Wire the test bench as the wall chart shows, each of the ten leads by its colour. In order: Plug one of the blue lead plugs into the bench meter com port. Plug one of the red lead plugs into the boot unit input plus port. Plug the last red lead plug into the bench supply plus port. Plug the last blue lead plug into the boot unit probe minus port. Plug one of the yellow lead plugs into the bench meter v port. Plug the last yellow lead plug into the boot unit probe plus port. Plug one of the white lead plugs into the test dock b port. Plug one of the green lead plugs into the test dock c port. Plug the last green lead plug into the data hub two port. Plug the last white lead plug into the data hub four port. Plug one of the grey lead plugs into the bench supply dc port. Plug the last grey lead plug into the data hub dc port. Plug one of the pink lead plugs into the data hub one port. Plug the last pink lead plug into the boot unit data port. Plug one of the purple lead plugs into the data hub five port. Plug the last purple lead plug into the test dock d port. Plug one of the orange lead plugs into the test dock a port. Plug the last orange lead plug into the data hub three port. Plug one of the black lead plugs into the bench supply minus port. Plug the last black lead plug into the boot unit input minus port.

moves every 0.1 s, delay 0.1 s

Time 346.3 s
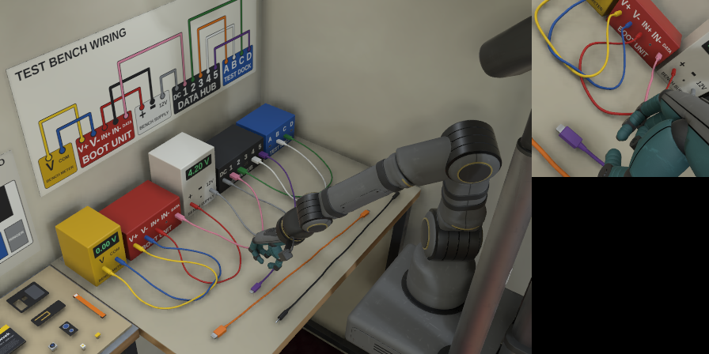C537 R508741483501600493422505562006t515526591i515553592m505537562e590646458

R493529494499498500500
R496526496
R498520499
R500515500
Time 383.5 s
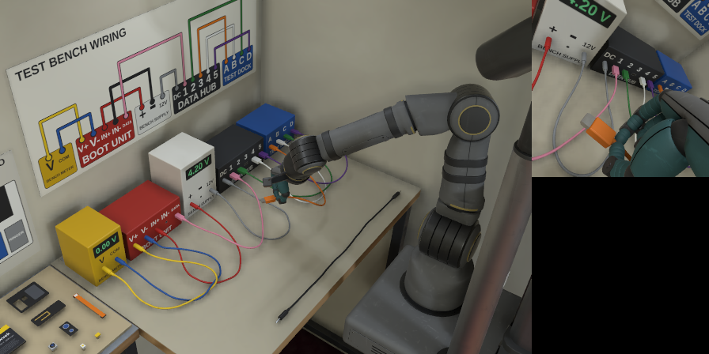C537 R515720516495600495472503596000t515534590i516545591m506538553e600644490

B533500500
B535500500
B524500500
hold
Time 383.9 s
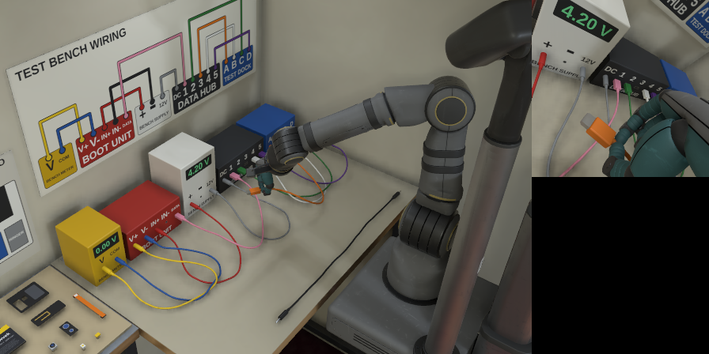C537 R504721525495600494472504596000t515534590i516545591m506538553e590644497

hold
hold
hold
hold
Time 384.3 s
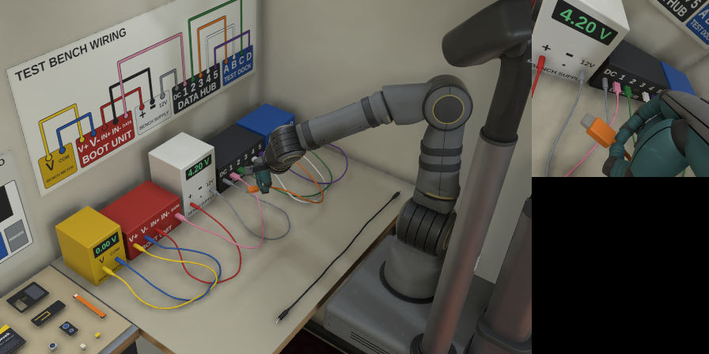C537 R505720524495600495472504596000t515534590i516545591m506538553e590644497

R503504511500507500500
R506509523500516500500
R511516538500527500500
R514519550501535500500
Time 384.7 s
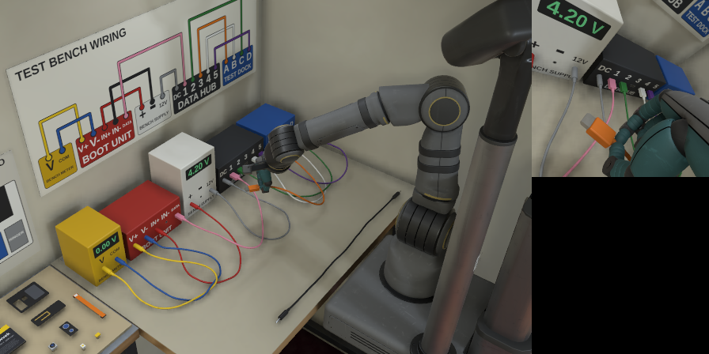C537 R506723529495600495484504599000t515534590i516545591m506538553e586643492

R516521558502540501500
R515523562502543501500
R514527565502544501500
R514530564501543500500
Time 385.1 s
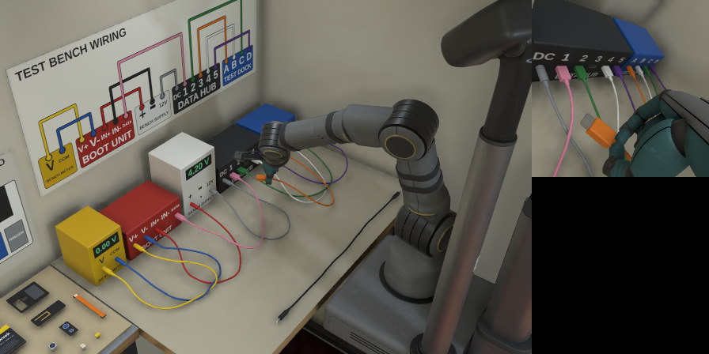C537 R511729547493600499527503596000t515534590i516545591m506538553e563649475

R513529558500538500500
R511525548500532500500
R507517532500521500500
Rt504519486i505482486
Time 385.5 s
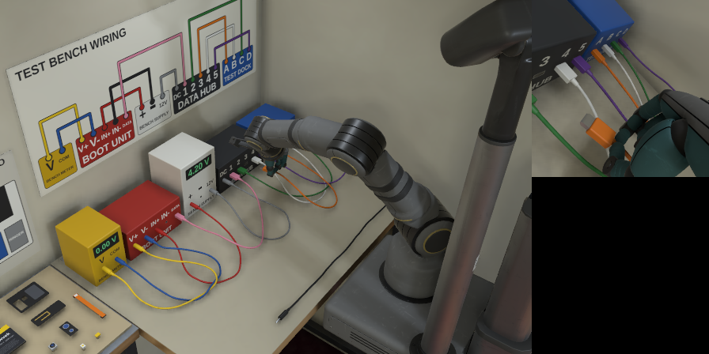C537 R514737563494600502560502580000t514534590i516545591m506538553e545660480

R502503507t503517489i504484489
R501500502501501501500t503514491i503486491m500500501
Rt502512493i502488493m500500502
Rt502509495i502491495
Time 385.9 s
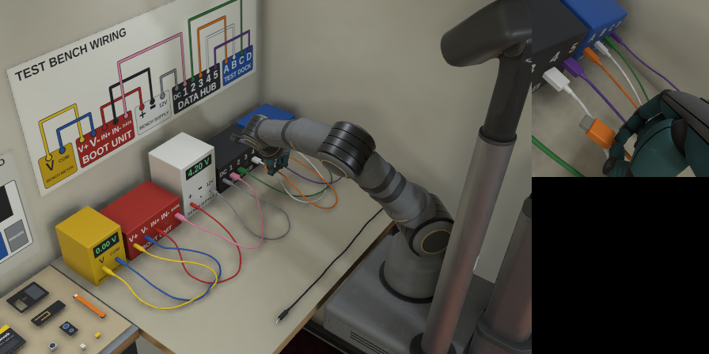C537 R514738564493600503563502578000t514533590i516545591m506538554e544661481

R500500501t501508496i501492496m500499502
R499500502t501507496i501493496m500499502
R494503506500503499500t501504498i501496498m500499503
R487507511501505499500
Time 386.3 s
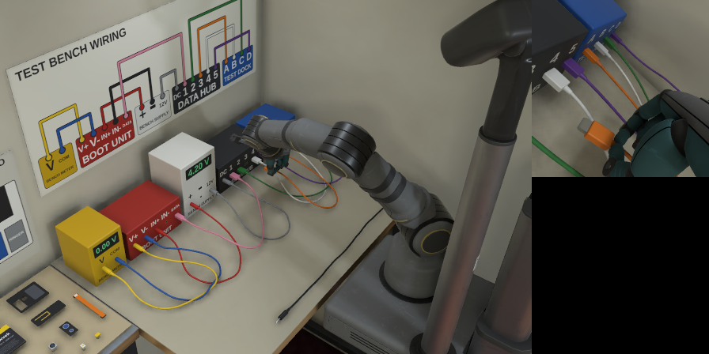C537 R514738565493600503563502577000t514533591i516545592m506536557e544661482

R478512517502508498500m499500502
R473515521503508498500
R475514519502506498500
R480510515501504499500
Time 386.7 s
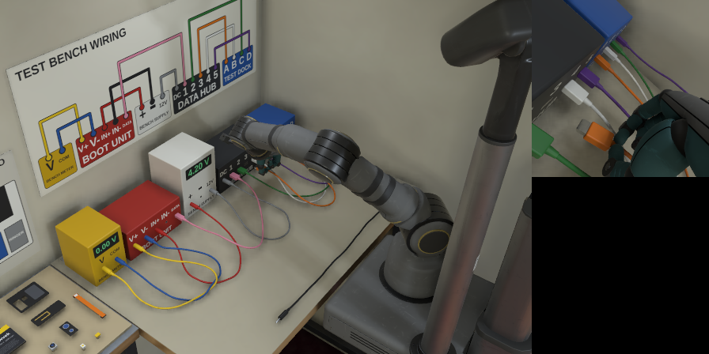C537 R508741569496600506569499573000t514532591i516545592m505536558e538667485

R487505511
R491501508
R493500506
R495500505
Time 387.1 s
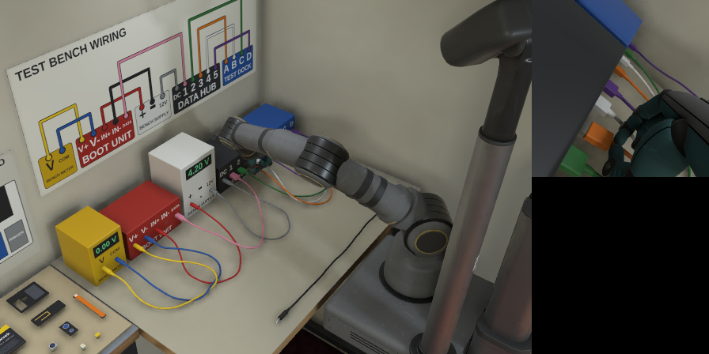C537 R503743573496600506570498571000t514532591i516545592m505536558e534674490

R496500504
R497500504
R496499504
R495499504
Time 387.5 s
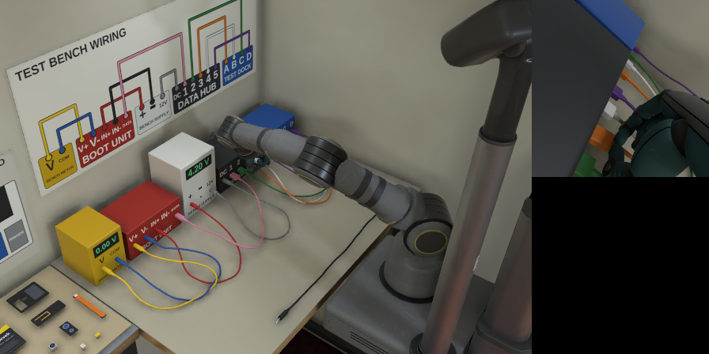C537 R502743574496600506571498571000t513532591i516545592m505536558e533675491

hold
Rt503506497i501495497m500500501
hold
Rt503507496i501493496
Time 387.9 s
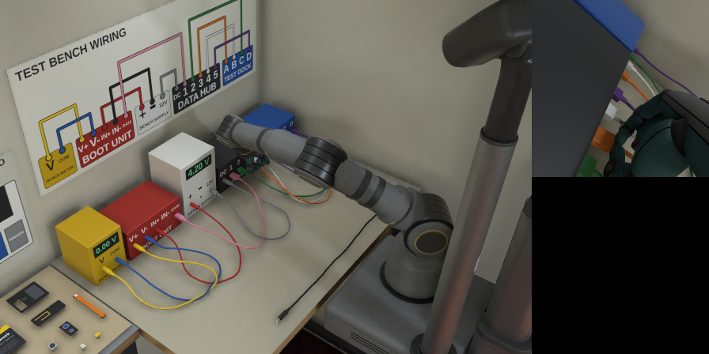C537 R502743574496600506571498571000t513533591i516545592m505536559e533675492

hold
hold
R496501504t503509495i502492495m500500499
R495501505
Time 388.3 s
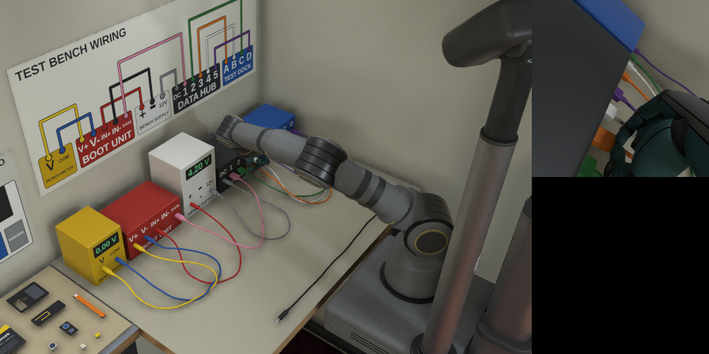C537 R502743574496600506571498571000t513533591i516545592m505536559e533675492

Rt503510494i501490494
hold
R492500505
Rt503511493i500489493m500500499
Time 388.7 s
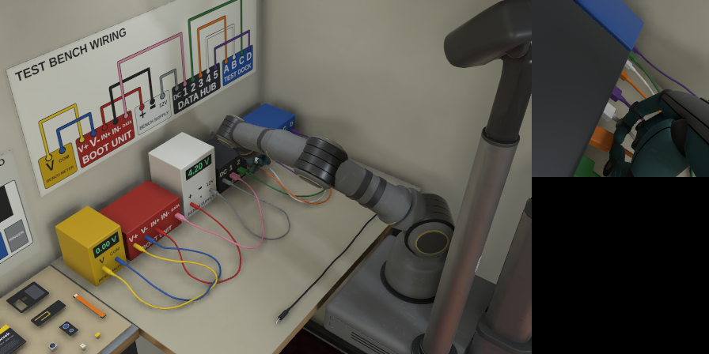C537 R502743574497600506571498570000t513533591i518545592m505536558e533676492

hold
Rt504512492i501488492
hold
R495500504t505513492i503487492m500501499
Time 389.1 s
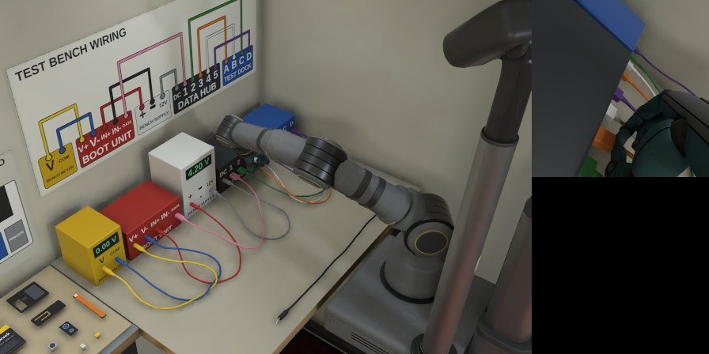C537 R502743574496600506571498571000t512533590i516545592m505536557e533676492

R497500503
R500500500t505514491i503486491
R504500497
R510499493t505515490i503485490m500500499
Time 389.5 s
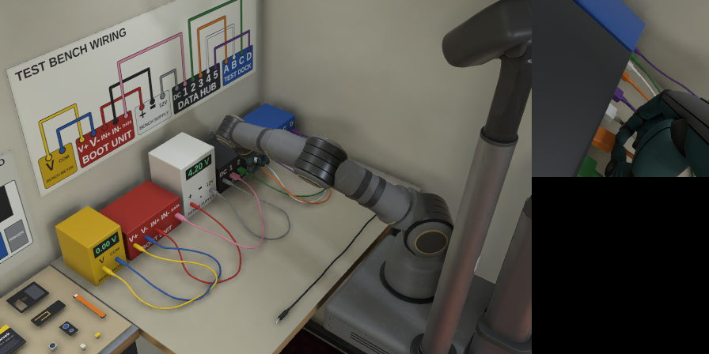C537 R502743574496600506571498571000t512533590i516545592m505537556e533675492

R520496485
R529493479t504517489i503485489m500500498
R530491477i503484488
R528492480t505518488m500500498
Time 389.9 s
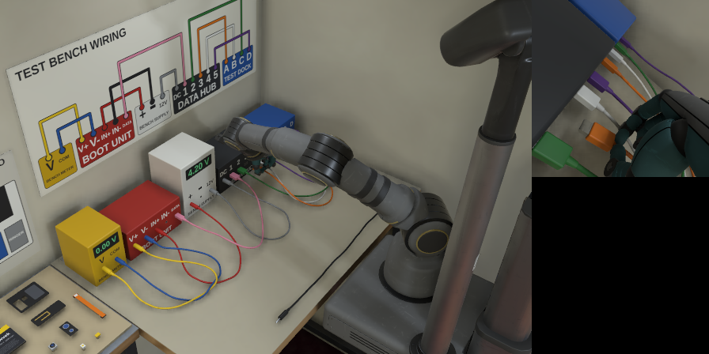C537 R508741569496600506570498571000t513533590i516545592m505537555e537669485

R519495486i504483487
Rt505519487
Ri504482486
Rt505520486
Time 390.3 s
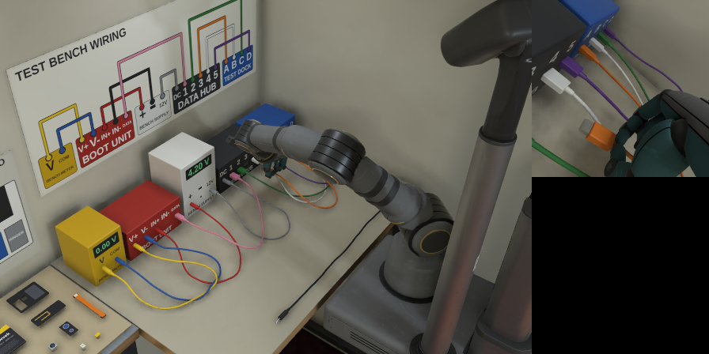C537 R513740565496600506570498571000t513534590i516545592m505537553e540665482

Ri504481485
hold
R499500502t506521484i505481484
R493501506501501500500t505519487i504482487
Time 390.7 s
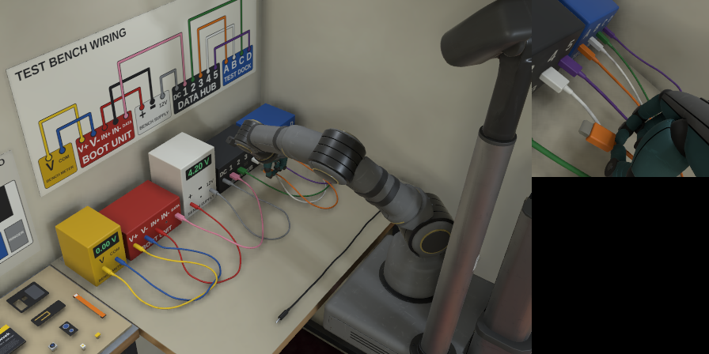C537 R513740565496600506570498571000t512534590i516544592m505537553e540665482

R486503511503502500500t505516489i503485489m500500501
R478506516504503500500t505514491i503487491
R474508519505503500500t504511494i502490494m500500502
R477507518t503508496i501492496m500500502
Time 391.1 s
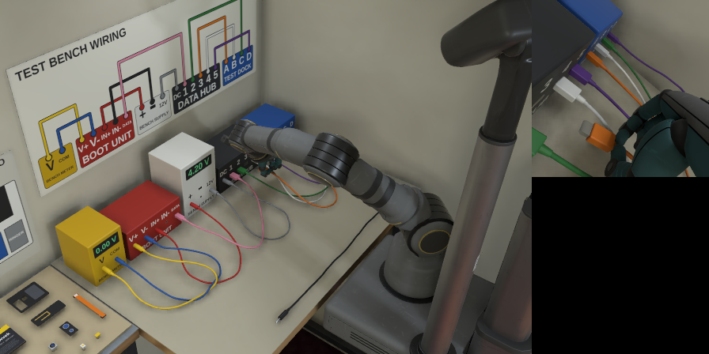C537 R508741569497599510572496569000t512533590i516544592m505537554e536670485

R482505515t503505497i501495497m500500503
R488502510
R491501507t503505497m500500503
R494500506t502506497
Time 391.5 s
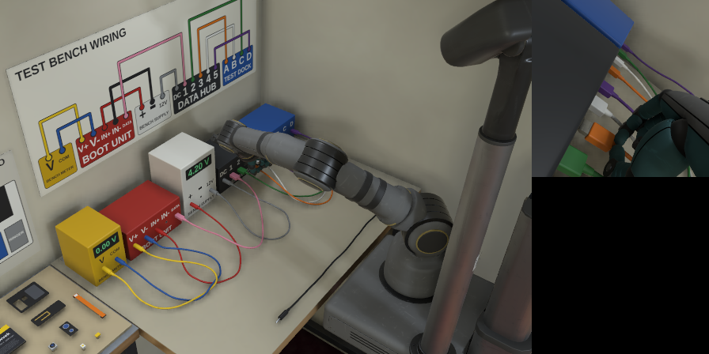C537 R503743573497599511573495568000t513532591i516545592m505537557e533675488

R495500504t502507497i501494497
R496499504t502508496i501493496
R497499504
R496499504
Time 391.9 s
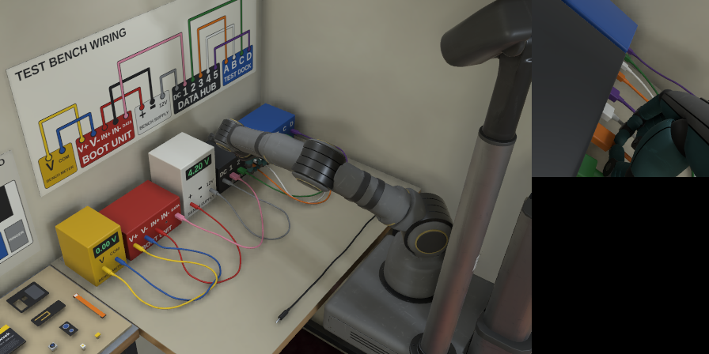C537 R502743574497599511573495568000t513533591i516545592m505537559e533676490

R496500504t503509495i502492495m500500499
R496500504t503510494i502491494
hold
Rt503511494i501490493
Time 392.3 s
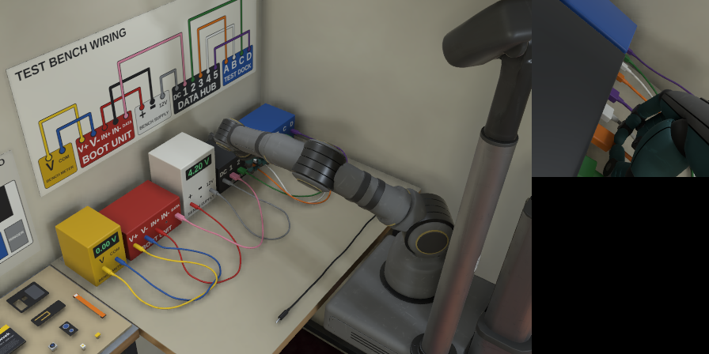C537 R502742574497599511573495568000t513533591i516545592m505537558e533676490

hold
Rt503512493i502489492
hold
R495500504t503513492i502487491m500500499
R494500505
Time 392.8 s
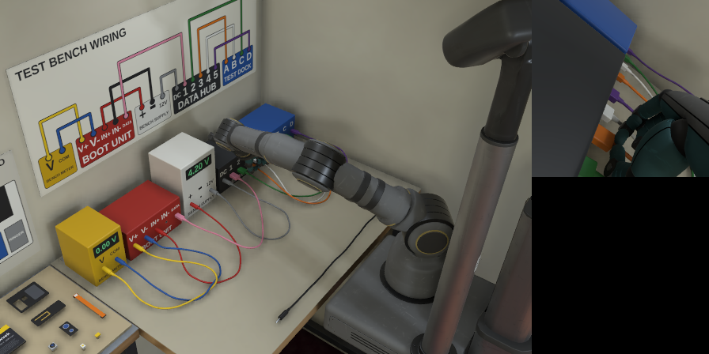C537 R502742574497599511573495568000t513533591i516545592m505537558e532676490

Rt504514491
Rt504515491i503486490m500500499
hold
Rt504516490i503485489
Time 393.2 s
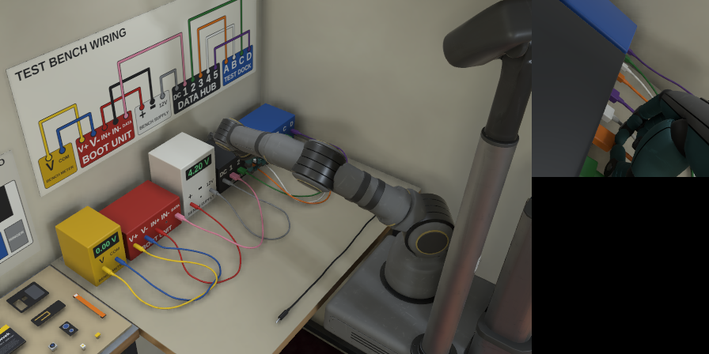C537 R501742574497599511573495568000t512533591i516545592m505537557e532677490

hold
Rt505517489i504484488m500500499
hold
Rt505518488i504483487
R497501504
R500500502t505519487i504482486m500500499
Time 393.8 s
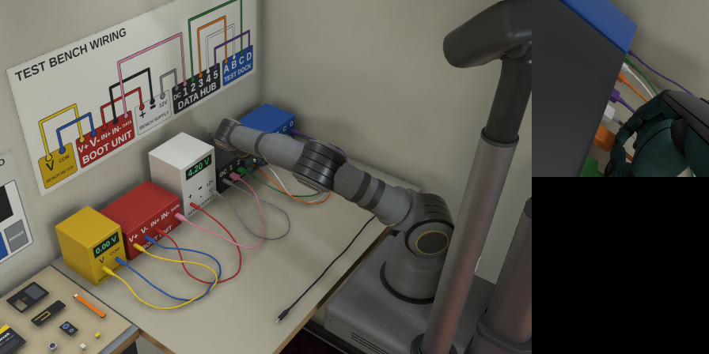C537 R501742574497599512573495568000t512533591i516545592m505537555e532677490

R504500499
R510499494t506520486i505481485
R519496486
R528493479t505520485i504481484
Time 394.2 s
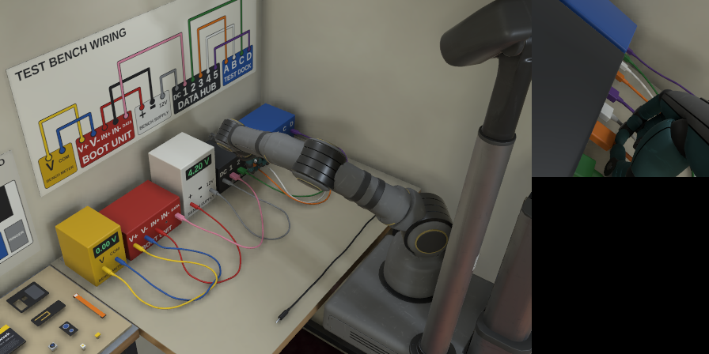C537 R503742573496599512573495568000t513534591i516545592m505537555e534674488

R530491477t504519487i504482486m500501499
R528492479t505521485i505481484
R519495486t506522484i505480483m500501499
R511497493t506522483i505479482m500500499
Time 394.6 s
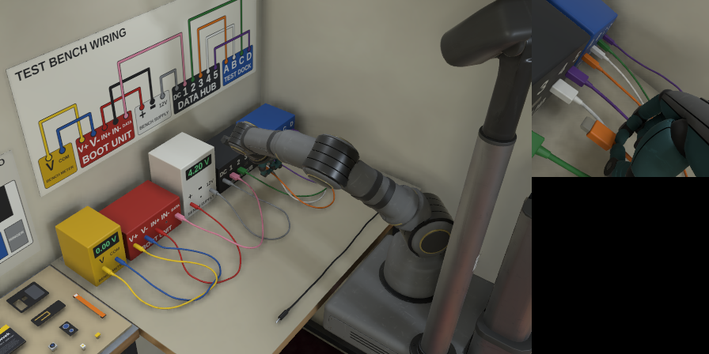C537 R511740567496599512573495568000t513534591i516545592m505538554e537668482

Rt506522482
Rt506523482i506478481
hold
hold
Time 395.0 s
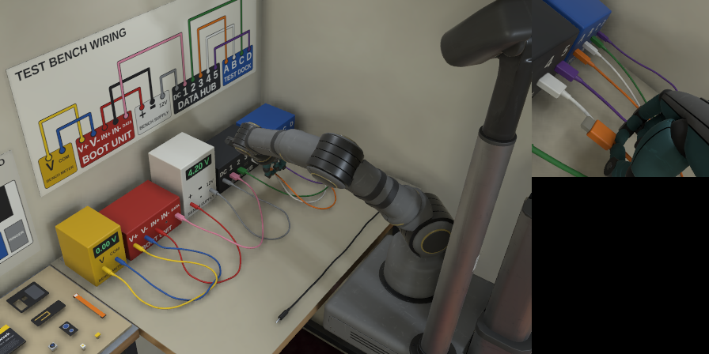C537 R513740565496599512573495568000t513534591i516545592m505538553e539666480

R495503505500497499500
R488506511499495499500
R480509517499492498500
R475510521498491498500
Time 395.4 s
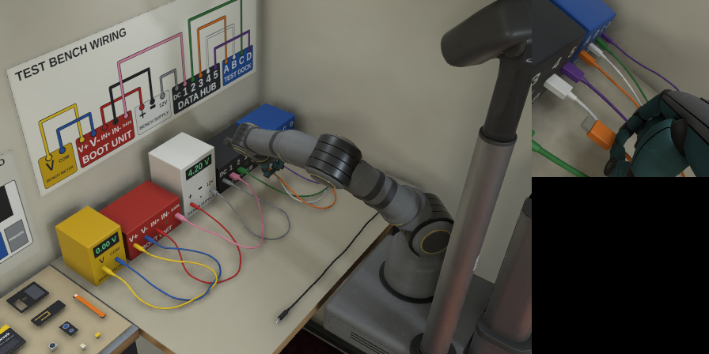C537 R510741568497599511570494571000t513534591i516545592m505538553e537668482

R478508519
R483505515
R488503511
R491501508
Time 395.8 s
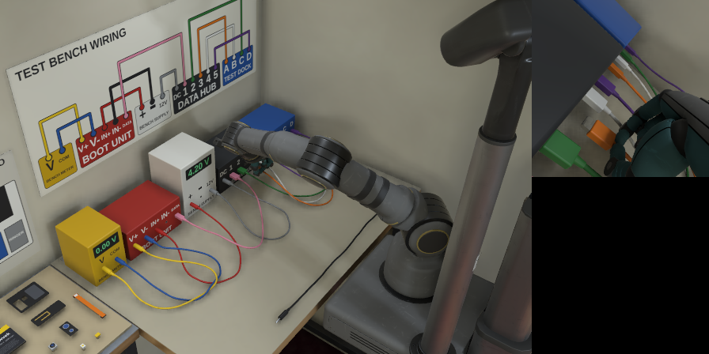C537 R504743572498600509566494575000t513534591i516545592m505538553e535672487

R493500506
R495500505
R496499504
R496499504
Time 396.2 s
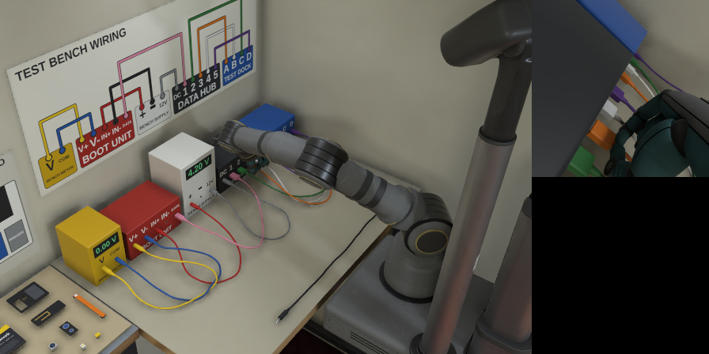C537 R502743574498600509566494575000t513534591i516545592m505538553e534674489

R496499504
R495500504
R495500504
hold
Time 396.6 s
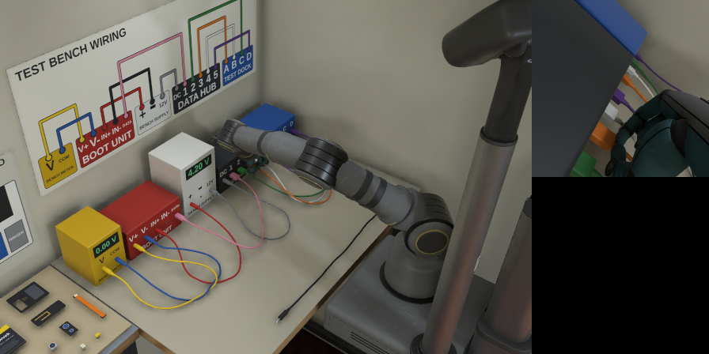C537 R502743574498600509566494575000t512534591i516545592m505538553e533675490

hold
hold
R494500504
R493500505
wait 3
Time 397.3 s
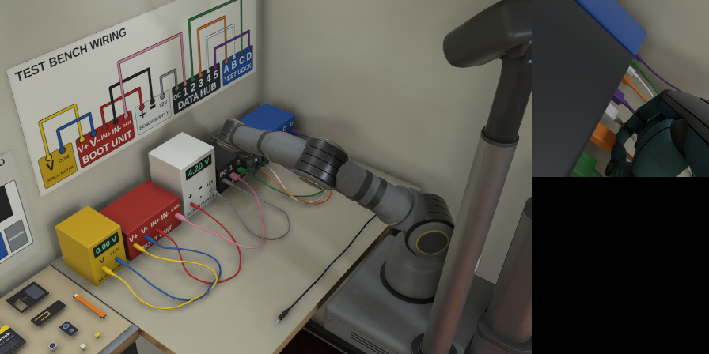C537 R502743574498600509566494575000t512534591i516545592m505538553e533675490

hold
R495500503500499502500
R496500502499499502500
R497500501498500503500
R497500500497501504500
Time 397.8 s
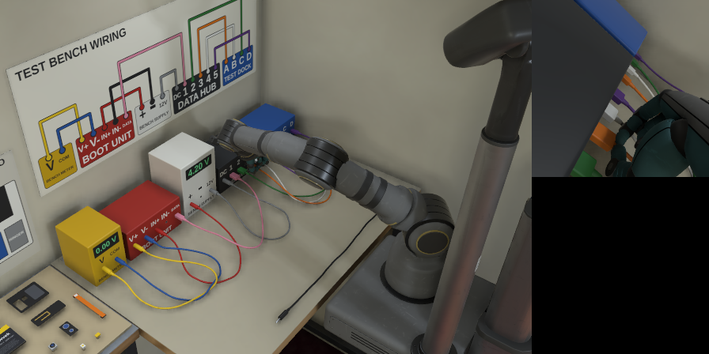C537 R502743574497600509566495575000t512534591i516545592m505538553e533675490

R495500501497502503500
R494500502498502502500
R493500502499503501500
R492500503500502500500
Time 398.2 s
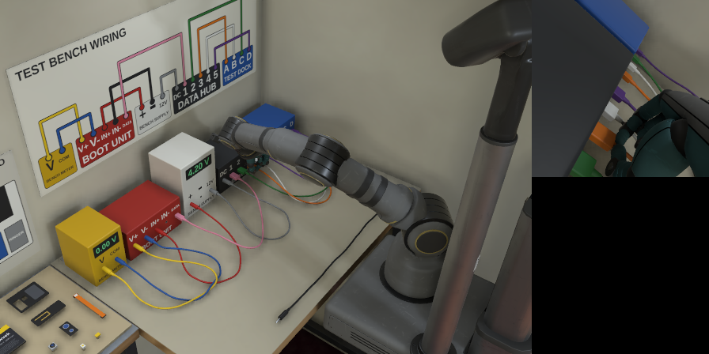C537 R502743574495600506568499573000t512534591i516545592m505538553e534674491

R491500503
hold
Rt507523481i506477480
hold
